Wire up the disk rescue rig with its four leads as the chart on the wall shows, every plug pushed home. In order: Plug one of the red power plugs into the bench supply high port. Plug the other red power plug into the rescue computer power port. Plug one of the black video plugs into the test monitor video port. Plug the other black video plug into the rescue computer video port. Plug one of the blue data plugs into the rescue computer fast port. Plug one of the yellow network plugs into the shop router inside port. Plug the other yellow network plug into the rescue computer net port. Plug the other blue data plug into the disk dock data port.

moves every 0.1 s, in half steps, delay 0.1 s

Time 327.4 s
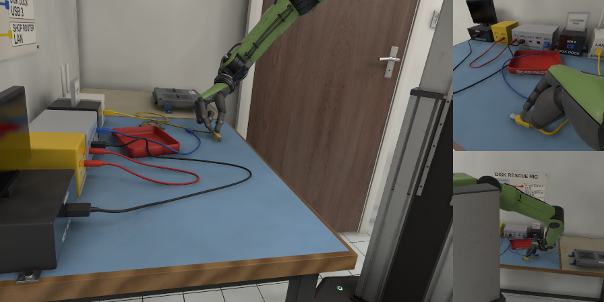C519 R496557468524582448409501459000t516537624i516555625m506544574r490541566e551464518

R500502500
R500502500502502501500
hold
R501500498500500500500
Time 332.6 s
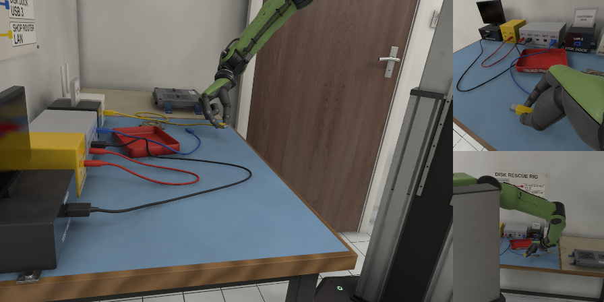C519 R500553469533579448412506453003t514534624i516559625m507545563r490543556e549460519

R491496496504500502500t502509498i501492498
R470486483509496509500
R449476473519494516500t501508498i501493498
R432472467528496520500
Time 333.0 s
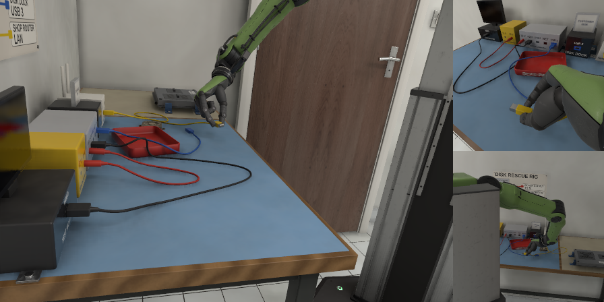C519 R496552467531582452413505452003t515534624i516559625m507545563r490543556e547458518

R431476469533502523500t501507498i501493498m500500501r500500501
R441488480533510525500
R453496495531516524500i501494498r500499501
R462500504527520522500i501493498
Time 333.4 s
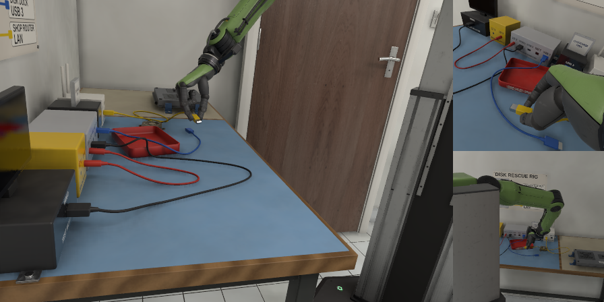C519 R482548463515595472410501456003t514534624i516559625m507545564r490543556e538449512

R470498508523524522500i501494498
R475496510522526524500m500499501r500500501
R478492514520528523500
R481488515518530522500
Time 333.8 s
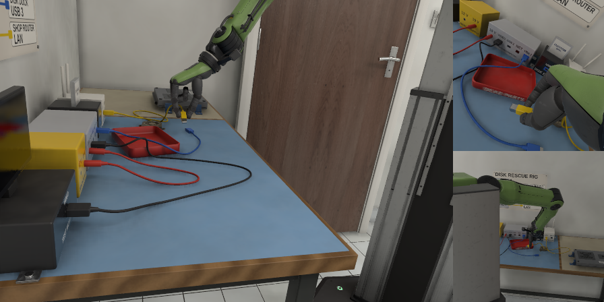C519 R475548465496599488404493472003t514534624i516559625m507544564r490542557e536447511

R485484517516530521500
R489478519517530519500
R494476517515528519500
R498478514513522515500
